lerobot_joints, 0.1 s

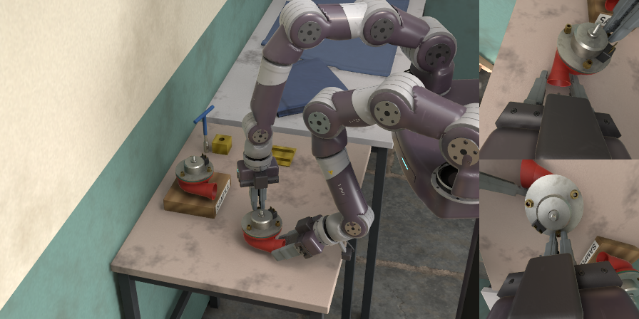R joints -12 60 13 92 2 15 -90, 461 -104 82, 1 1 -100, 99 16 1, 9. L joints -34 79 25 101 10 -77 5, 408 2 27, 74 -29 -61, -37 -93 -1, 46. Torso joints 841. Base. Camera 506 1338 1269, 0 -81 -59, -100 2 -3
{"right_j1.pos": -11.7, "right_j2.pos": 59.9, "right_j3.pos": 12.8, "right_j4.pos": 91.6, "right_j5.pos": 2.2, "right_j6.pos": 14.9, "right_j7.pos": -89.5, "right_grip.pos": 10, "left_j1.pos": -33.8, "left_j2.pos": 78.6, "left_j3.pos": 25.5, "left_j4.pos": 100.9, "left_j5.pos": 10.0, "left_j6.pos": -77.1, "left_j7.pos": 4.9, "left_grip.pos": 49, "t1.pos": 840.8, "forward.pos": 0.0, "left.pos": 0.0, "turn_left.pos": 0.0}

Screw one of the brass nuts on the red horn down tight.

{"right_j1.pos": -12.1, "right_j2.pos": 59.3, "right_j3.pos": 13.4, "right_j4.pos": 92.4, "right_j5.pos": 0.9, "right_j6.pos": 14.5, "right_j7.pos": -56.6, "right_grip.pos": 1, "left_j1.pos": -33.9, "left_j2.pos": 78.6, "left_j3.pos": 25.4, "left_j4.pos": 100.9, "left_j5.pos": 10.2, "left_j6.pos": -76.6, "left_j7.pos": 5.2, "left_grip.pos": 40, "t1.pos": 840.7, "forward.pos": -0.1, "left.pos": -0.1, "turn_left.pos": 0.0}
